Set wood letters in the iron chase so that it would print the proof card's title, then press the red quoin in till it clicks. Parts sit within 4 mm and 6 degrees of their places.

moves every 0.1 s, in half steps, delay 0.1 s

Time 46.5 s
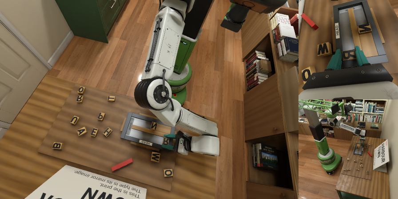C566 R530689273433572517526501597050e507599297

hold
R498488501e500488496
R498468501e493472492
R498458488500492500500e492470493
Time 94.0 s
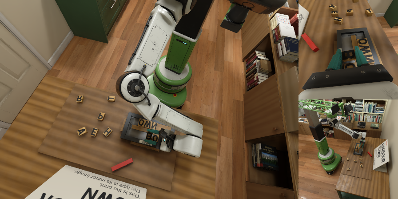C566 R507683279426560529526486596041e492602304

R499516498e513492490
R500508496e512486489
R499504491497500499500e512484489
R502504496489500501500e508484491
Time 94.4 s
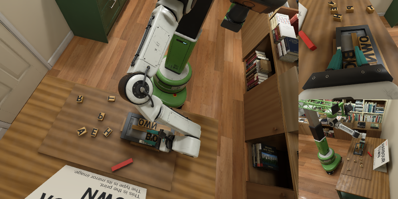C566 R506686278425560529525486596041e494600302

R504508500481498504500
R508512502480498505500
R508512502484500504500
R505508501490500503500
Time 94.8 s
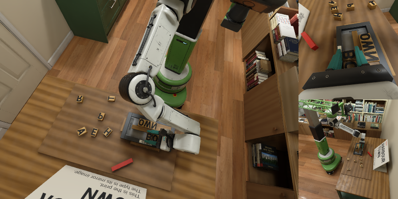C566 R508688278424561522525497597041e495600302

R504504502
R503500501
hold
hold
